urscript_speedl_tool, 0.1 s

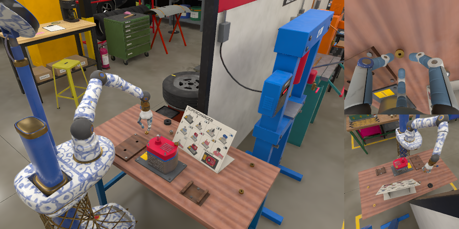R -175 1063 1431, 0 100 0, 100 0 -6, 39, tips 0 -28 146, 24 13 147, -24 14 147. Base. Camera 1124, 0 55 83, 100 0 0

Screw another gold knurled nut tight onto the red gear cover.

speedl(in_tool([0.004, -0.010, 0.008, 0.00, 0.00, 0.00]), a=5)
rq_move(185)
set_thumb([0.000, 0.000, 0.000])
set_index([0.000, 0.000, 0.000])
set_middle([0.000, 0.000, 0.000])
set_base([0.000, 0.000, 0.00])
